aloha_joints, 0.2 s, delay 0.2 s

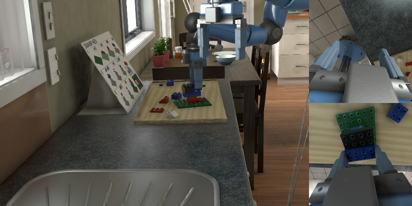R joints 6 10 98 0 -108 11, 489 -258 987, 0 0 -100, -29 -96 0, 62. L joints 1 50 65 0 -115 23, 687 222 1175, 0 0 -100, 41 -91 0, 94. Torso joints 837. Base. Camera 1273 1124 1342, -39 -88 -26, -91 42 -6
[0.010, 0.880, 1.127, -0.001, -2.006, 0.409, 1.00, 0.102, 0.167, 1.713, -0.003, -1.877, 0.188, 0.66, 0.837, 0.000, 0.000, 0.000]

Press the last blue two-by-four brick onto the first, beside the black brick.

[0.010, 0.881, 1.123, -0.001, -2.005, 0.410, 1.00, 0.104, 0.164, 1.688, -0.003, -1.850, 0.187, 0.56, 0.837, 0.000, 0.000, 0.000]
